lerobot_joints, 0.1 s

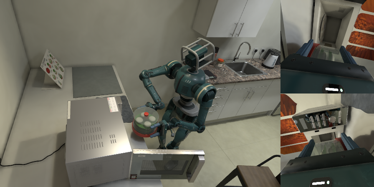R joints 90 2 -125 103 7 -101 -147, 529 4 1051, 99 -9 -11, -11 -6 -99, 88. L joints -1 10 -4 121 1 -35 96, 540 225 1051, 99 -7 -11, 11 -5 99, 89. Torso joints 481. Base. Camera 1166 914 2056, -46 -67 -59, -86 50 11
{"right_j1.pos": 89.9, "right_j2.pos": 2.0, "right_j3.pos": -125.1, "right_j4.pos": 102.6, "right_j5.pos": 6.9, "right_j6.pos": -101.5, "right_j7.pos": -147.4, "right_grip.pos": 80, "left_j1.pos": -1.4, "left_j2.pos": 9.9, "left_j3.pos": -4.2, "left_j4.pos": 120.9, "left_j5.pos": 0.7, "left_j6.pos": -35.3, "left_j7.pos": 96.4, "left_grip.pos": 81, "t1.pos": 481.3, "forward.pos": 0.0, "left.pos": 0.0, "turn_left.pos": 0.0}

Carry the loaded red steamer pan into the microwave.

{"right_j1.pos": 89.9, "right_j2.pos": 1.0, "right_j3.pos": -124.2, "right_j4.pos": 102.6, "right_j5.pos": 5.7, "right_j6.pos": -100.3, "right_j7.pos": -146.8, "right_grip.pos": 80, "left_j1.pos": -1.3, "left_j2.pos": 9.6, "left_j3.pos": -5.5, "left_j4.pos": 121.2, "left_j5.pos": 2.1, "left_j6.pos": -34.6, "left_j7.pos": 96.9, "left_grip.pos": 80, "t1.pos": 481.7, "forward.pos": 1.5, "left.pos": 0.9, "turn_left.pos": -0.1}
